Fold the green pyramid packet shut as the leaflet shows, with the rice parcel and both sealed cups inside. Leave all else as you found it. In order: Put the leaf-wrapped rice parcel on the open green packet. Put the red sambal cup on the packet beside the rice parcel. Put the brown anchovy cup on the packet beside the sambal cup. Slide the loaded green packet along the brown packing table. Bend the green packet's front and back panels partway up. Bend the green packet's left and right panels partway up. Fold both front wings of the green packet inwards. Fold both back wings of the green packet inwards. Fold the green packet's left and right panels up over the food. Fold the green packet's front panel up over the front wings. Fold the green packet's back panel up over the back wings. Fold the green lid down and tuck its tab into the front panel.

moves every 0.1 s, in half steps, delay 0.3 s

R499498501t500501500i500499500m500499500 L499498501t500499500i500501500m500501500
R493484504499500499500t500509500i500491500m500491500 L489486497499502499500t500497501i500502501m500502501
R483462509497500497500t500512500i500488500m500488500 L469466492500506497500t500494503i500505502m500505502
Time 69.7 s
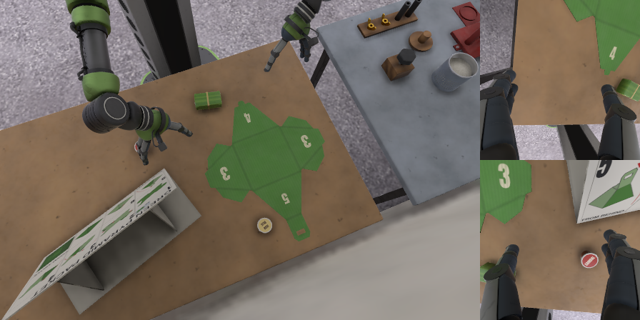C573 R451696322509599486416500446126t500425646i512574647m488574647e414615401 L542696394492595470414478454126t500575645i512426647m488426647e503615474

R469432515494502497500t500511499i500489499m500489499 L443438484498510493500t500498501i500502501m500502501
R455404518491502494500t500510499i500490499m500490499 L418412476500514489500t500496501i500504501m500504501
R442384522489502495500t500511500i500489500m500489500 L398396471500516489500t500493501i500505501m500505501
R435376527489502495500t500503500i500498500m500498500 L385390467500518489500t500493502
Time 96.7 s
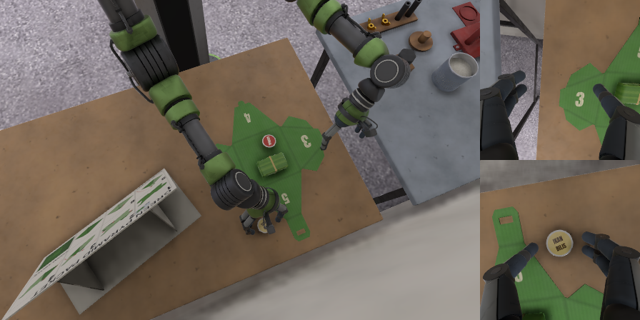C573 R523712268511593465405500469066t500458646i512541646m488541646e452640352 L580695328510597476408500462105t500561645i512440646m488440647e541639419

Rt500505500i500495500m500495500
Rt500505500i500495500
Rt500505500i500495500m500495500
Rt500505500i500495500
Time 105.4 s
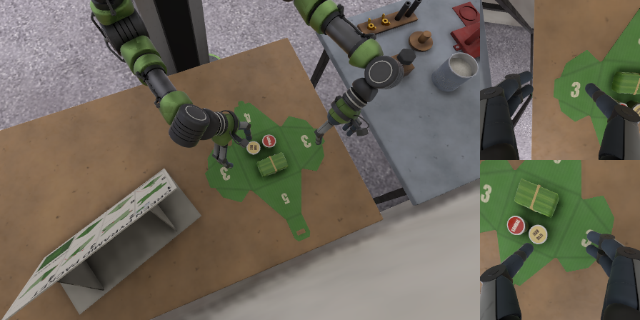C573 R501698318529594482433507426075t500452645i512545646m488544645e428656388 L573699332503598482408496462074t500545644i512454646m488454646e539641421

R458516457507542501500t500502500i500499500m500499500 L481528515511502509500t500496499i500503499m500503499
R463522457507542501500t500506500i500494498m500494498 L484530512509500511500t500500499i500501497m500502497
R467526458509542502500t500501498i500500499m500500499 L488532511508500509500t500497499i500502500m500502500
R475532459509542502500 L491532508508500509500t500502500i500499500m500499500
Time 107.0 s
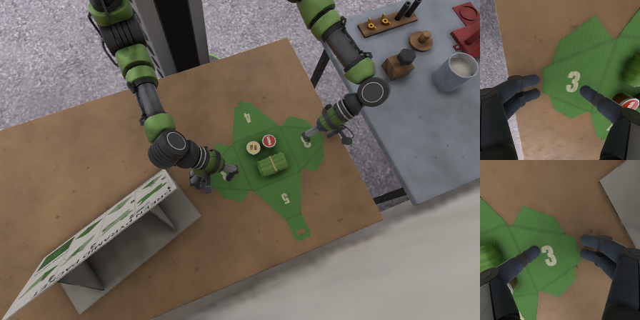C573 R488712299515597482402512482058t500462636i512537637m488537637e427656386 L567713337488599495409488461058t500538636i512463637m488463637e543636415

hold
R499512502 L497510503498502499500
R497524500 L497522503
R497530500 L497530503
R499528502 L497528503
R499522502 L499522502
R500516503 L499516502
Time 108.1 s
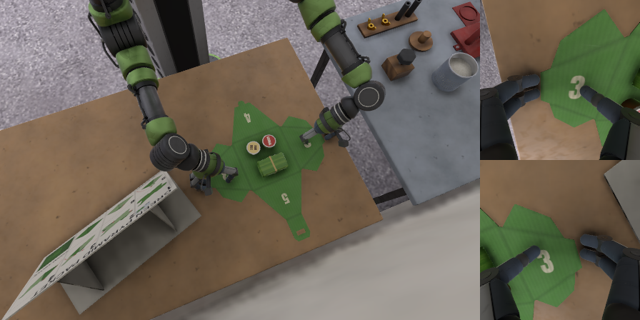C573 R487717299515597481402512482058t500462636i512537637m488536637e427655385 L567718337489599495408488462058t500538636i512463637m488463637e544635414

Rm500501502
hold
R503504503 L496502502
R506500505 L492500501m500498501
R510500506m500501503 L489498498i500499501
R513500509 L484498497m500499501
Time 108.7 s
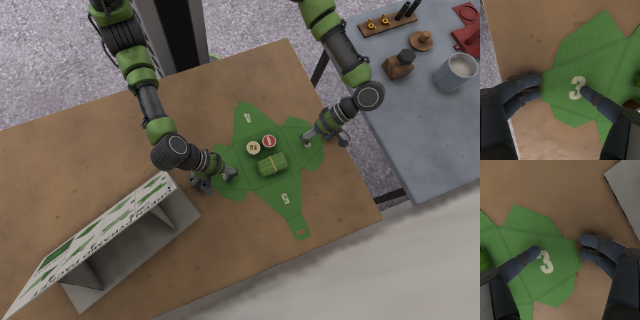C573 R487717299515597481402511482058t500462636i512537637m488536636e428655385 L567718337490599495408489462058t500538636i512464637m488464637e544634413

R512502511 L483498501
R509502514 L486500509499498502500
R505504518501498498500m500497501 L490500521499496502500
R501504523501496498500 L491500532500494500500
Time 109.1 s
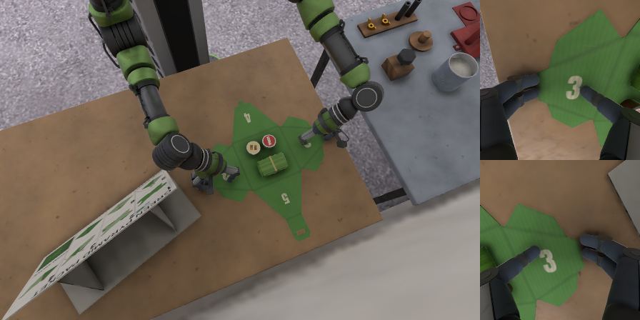C573 R489717299514597481402511482059t500462636i512537637m488540638e428655385 L565718336489599495408488462060t500538636i512462638m488462637e543635414

R502504531501494498500m500495500 L489500546502492501500i500502500m500502501
R502504537501492498500 L487502558502492501500m500502500
R503504542501490498500m500494500 L486500568500490503500
R504504546501488498500 L485500572499488502500i500503500m500503500
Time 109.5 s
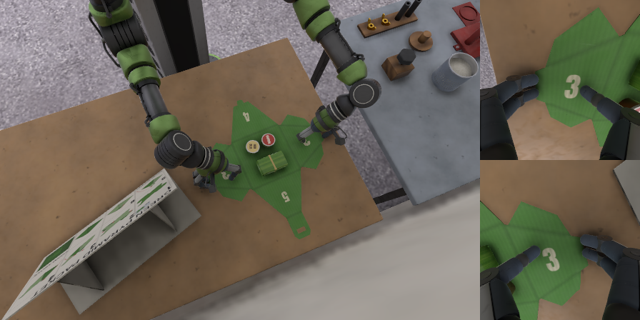C573 R490717301515597481402511481060t500462636i512537637m488540638e428656386 L564718339490599495409488460060t500538636i512461638m488461638e541638417

R503504548501488498500m500493499 L482500575499488502500i500503499
R506504548500488497500m500493499 L482500575500488500500i500504499m500504500
R506504548501488498500m500492499 L482502575500488500500m500504499
R506504548501488498500m500492499 L482502575502488501500
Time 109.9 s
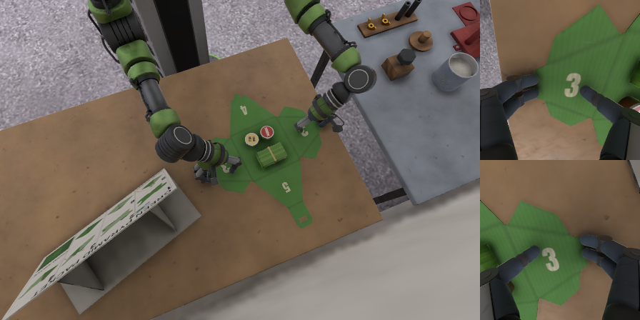C573 R490717307515597482404511475059t500462636i512537637m488540638e426656389 L563718349490599494411488455060t500538636i512461638m488461638e536645427

R506504548501490498500m500491499 L484500573502488501500i500505499m500505499
R505502549503490497500m500490499 L482500572500488503500
R505502549503490497500 L482500572499488502500i500505499
R506502551503488497500m500490499 L481500574499488502500m500505499
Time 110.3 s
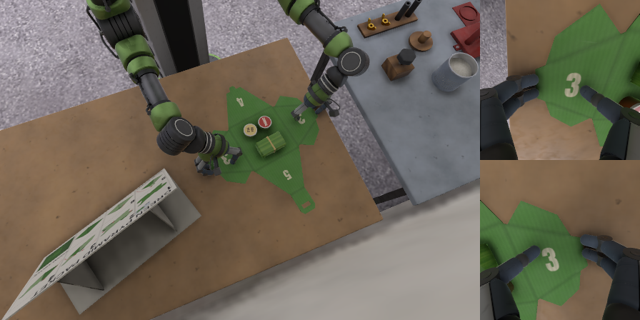C573 R491717314517597483406511468059t500462636i512537637m488540638e424656394 L560718362490599494415488449060t500538636i512462638m488462637e528652441

R506502551501488498500m500489498 L479500572500488500500
R507504549501488498500 L479500572500488500500i500505499m500505499
R507502546501490498500m500488498 L480500568500488500500i500506499m500506499
R506502542501492498500 L483500562500490500500
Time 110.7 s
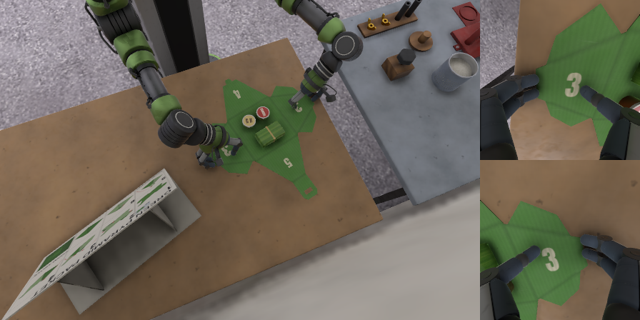C573 R492717320518597485408511463059t500462636i512537637m488540638e423656396 L558718371490599493418488444060t500538636i512462637m488462637e523654449

R504502538501492498500m500487498 L485500551502492501500
R505502531m500487498 L488500538502494501500
R504502522501496498500m500486498 L490500526i500506498m500506499
hold
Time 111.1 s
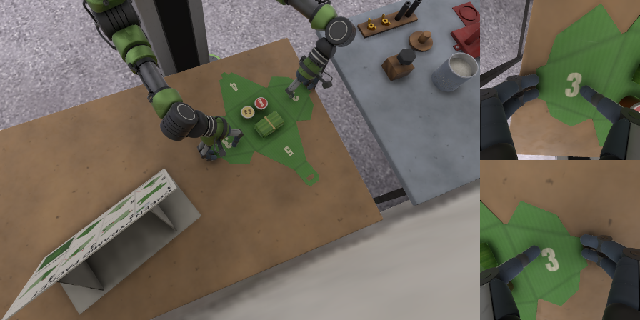C573 R492717327519597486410511457059t500462636i512537637m488539637e421656399 L556718382491599492421488439059t500538636i512462637m488462637e516656458

L495498506499498502500i500507498m500507499
Rm500485497
Li500507499
Rm500484497
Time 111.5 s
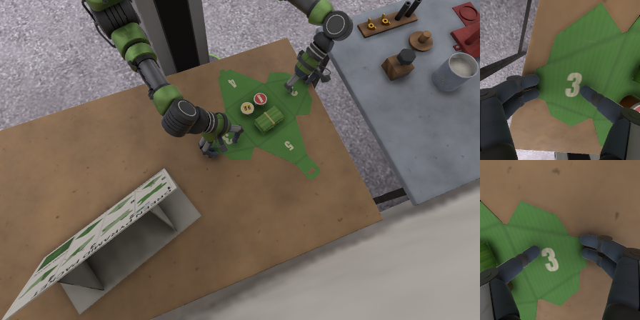C573 R493717329519597486411511455059t500462636i512537637m488539637e420656401 L555718386491599493423489438059t500538636i512462637m488462637e512656461

R500502506
R496500502 L500498503
R490494499m500483497 L505492507
R488480495 L509478511i500507499m500507500
R486464498501500498500 L512462508
R478456516499488502500m500490497 L518452492500500497500
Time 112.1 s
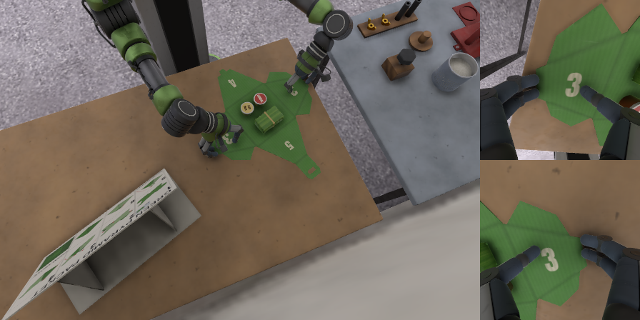C573 R493717329519597486411511455059t500462636i512537637m488538637e420656401 L555718386491599492423488437059t500538636i512463637m488462637e512656462

R467456540495474506500m500494498 L525446466m500503499
R452452570489454512500m500499499 L534438434500500494500i500499500m500501499
R443446596488438516500m500509502 L538434408501500493500i500495501m500496500
R445448614486428519500m500512503 L529444382501500493500m500495501
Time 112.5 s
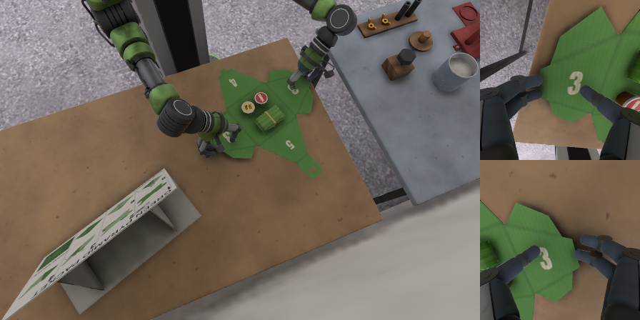C573 R491713329520597487412511454053t500462636i512537637m488526636e419656402 L557714387491599492423488437054t500538636i512468636m488467637e513656461

R457456628487424521500 L512460365499500492500i500496501m500495501
R479472636487424521500m500506501 L497480354499500492500
R498486645487422521500 L486492349499500492500
R511496651486422519500 L483498349499500492500
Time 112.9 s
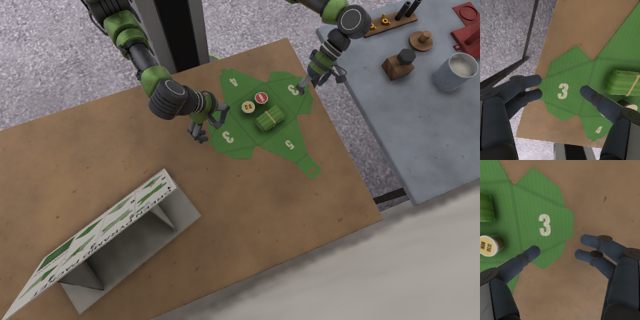C573 R482704344516598485432500427056t500462636i512537637m488533637e412654412 L563703372495600493423491437057t500538636i512465637m488465637e523654449

R519502655486422519500 L479502348499500492500
R524508651486422519500 L480508350499500492500
R526516643486424519500 L479516354499500492500
R531530620487428518500 L483532374499500492500
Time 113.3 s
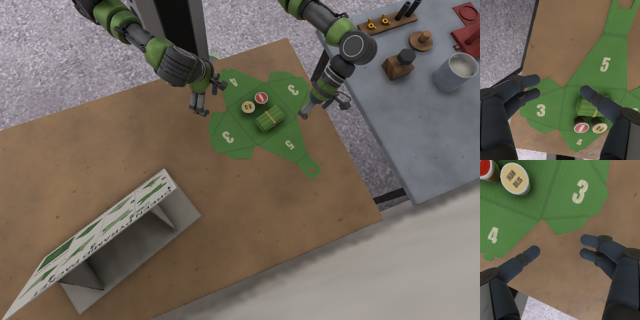C573 R482702366511598483469487406058t500462636i512537637m488537637e401652411 L562702348499600493422495437058t500538636i512464637m488463637e529649433

R533542596488438516500 L485544396498500493500
R531544567492452512500 L490548427498500493500
R524538545495464509500 L493542454
R516526527498478506500 L497528476
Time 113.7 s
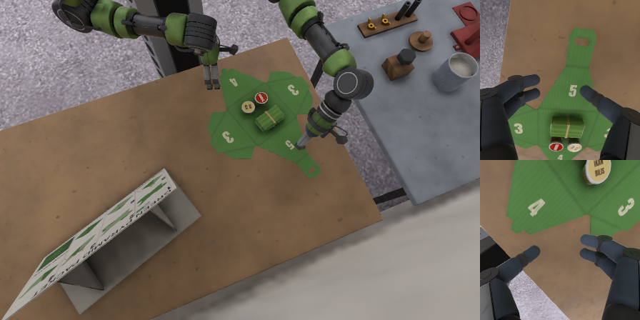C573 R485704385509597479505479402058t500462636i512537637m488537637e398653403 L559705327503600494422499437058t500538636i512463637m488463637e533642419

R508516515 L499516489
R505508507502494501500
hold
R502500501500498500500 L499500502
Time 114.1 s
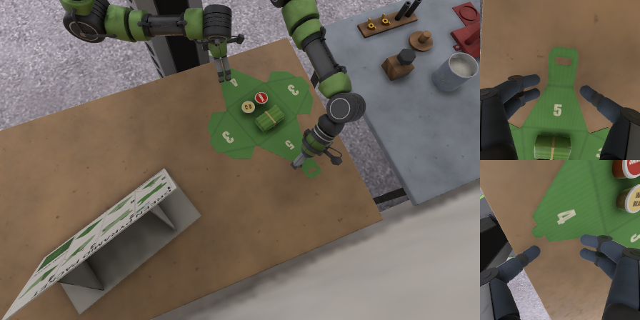C573 R490711394508597477530476408058t500462636i512537637m488537637e405654397 L558712317506600494422501437058t500538636i512463637m488463637e535634408

hold
hold
hold
R501508508500502500500t500503497i500499499m500499499 L500512503500502500500
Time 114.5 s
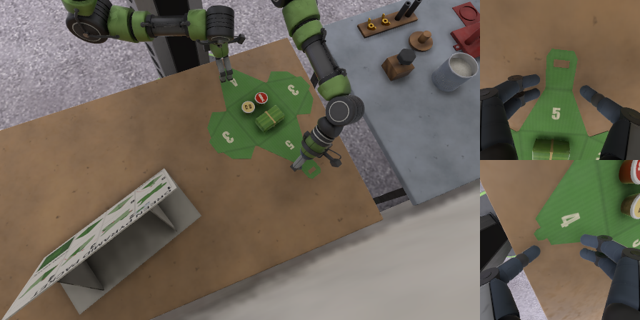C573 R490712395508597477531476408058t500462636i512537637m488537637e405655397 L558713317506600494422501437058t500538636i512463637m488463637e535634408

R504518514t500507498i500495499m500495499 L502526504
R502524515t500503496i500497496m500497496 L502534504
R501524511500502500500t500505499i500496499m500496499 L500534503500502500500
R499520507t500512495i500491497m500491497 L499528502
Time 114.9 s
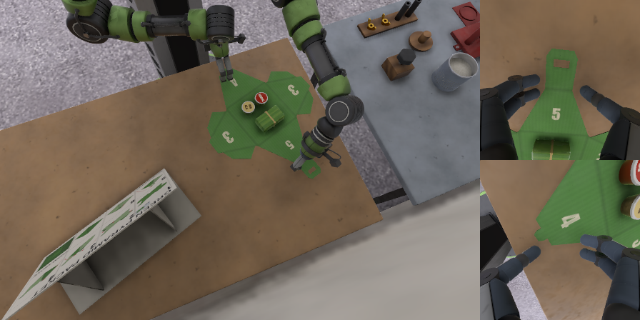C573 R490712395508597477531476408055t500464635i512536637m488536637e405655397 L558714317506600494422501438058t500538636i512463637m488463637e535634408

R499516504t500500499i500500499m500501500 L499522502
Rt500505496i500495496m500495496 L499514502
Rt500493499i500503497m500503497
hold
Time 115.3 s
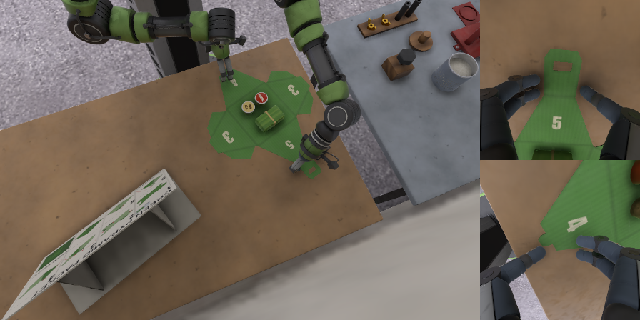C573 R491716397507597477530476408039t500473631i512529634m488529634e406655397 L558719317506600494421501438058t500538636i512463637m488463637e536631405

Rm500504499
Lm500501501
Lt500501501
L499510504
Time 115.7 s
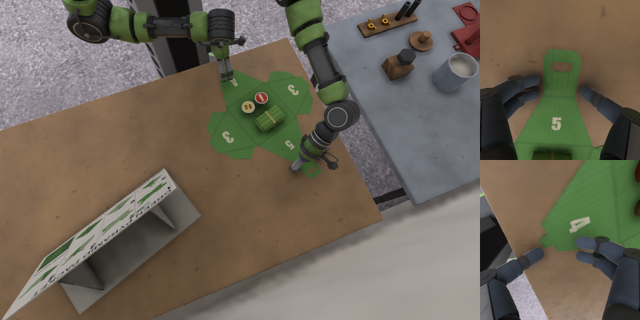C573 R491717397507597477530476408045t500468629i512531631m488531631e406655397 L558719317506600493421500438058t500537636i512463637m488462637e537630404

Lt500502501
R498500499
hold
hold
R500500500 Lm500501502
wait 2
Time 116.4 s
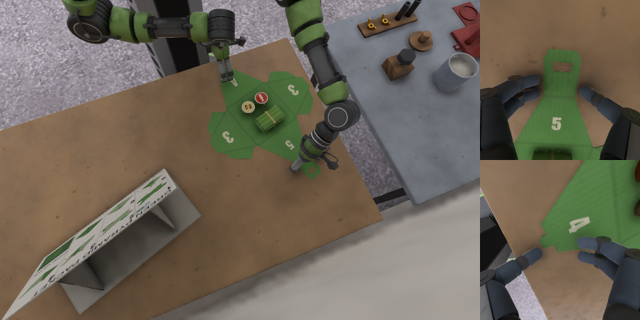C573 R491717397507597477530476408048t500467629i512532631m488532631e406655397 L558719317505600494421500438058t500538636i512463637m488463637e537630404

R500502500 L499514504t500492494i500508493m500509494
R500506500 L499520504498500499500t500488494i500511493m500512494
R500510500 L499520504t500488495i500510495m500512495
R499510502 L499516504497498497500t500490498i500508498m500509498
R500510503 Lt500499499m500501499
R500508503 Lt500498499i500501499m500502499
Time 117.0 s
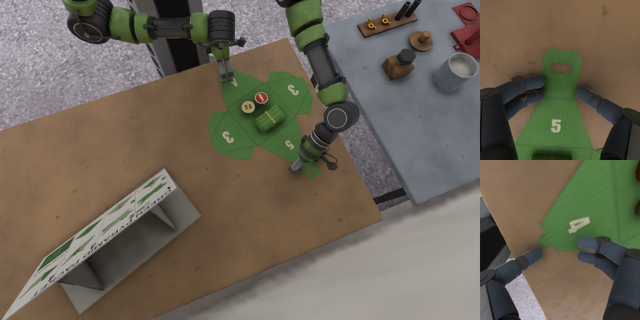C573 R491717396507597477530476408048t500467629i512532631m488532631e406655397 L558720316505600493421500438042t500530631i512472632m488472632e537630403

R502506501 Lt500495498i500500499m500504499
R501506498 L499512507501500498500t500493498i500501499m500506499
Li500502499
hold
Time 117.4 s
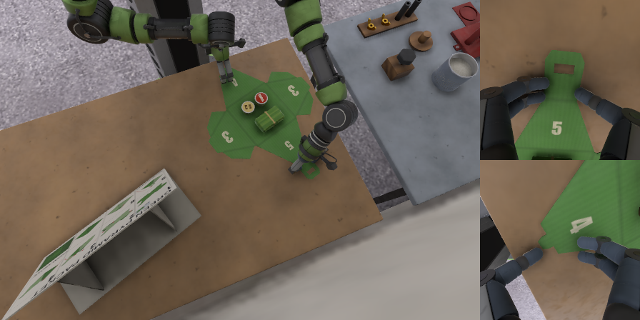C573 R490719397507597477530476408047t500468629i512532631m488532631e406655397 L558721316506599492421500438038t500529629i512477630m488472630e537630404

hold
R503504500498502499500t500507501i500492500m500492500 L501508508
Rt500511501i500489500m500488500 L501504508
Rt500511501i500488500m500488500
R503504500t500499500i500500499m500501499
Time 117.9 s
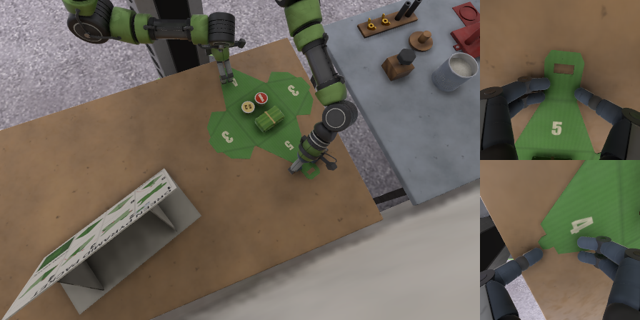C573 R491719397507597478530477408045t500469629i512530631m488531631e406655397 L558721316507599492421500438037t500529629i512478629m488472630e537630404

Rt500499499i500502499m500503499 L499504507
R504502498t500501498i500502499m500502499
R505496504496502499500i500500499m500499499
R506488508491502498500t500505499i500496499m500496499
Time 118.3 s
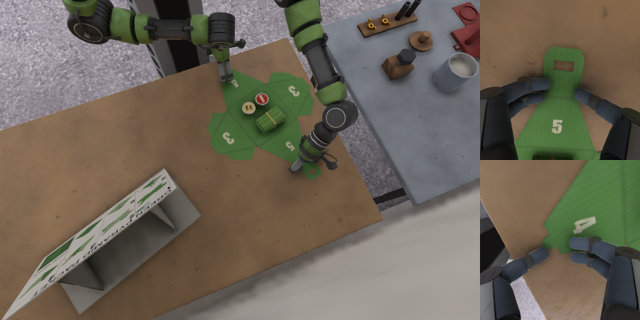C573 R491719397507597477530476408030t500475629i512522631m488523631e406655397 L558721316507599492421500438036t500528629i512479629m488472631e536631404

R506482508486502495500
R505476504484500494500
R504470501480500493500t500505499i500497500m500497500
R506462500478500492500 L498504506
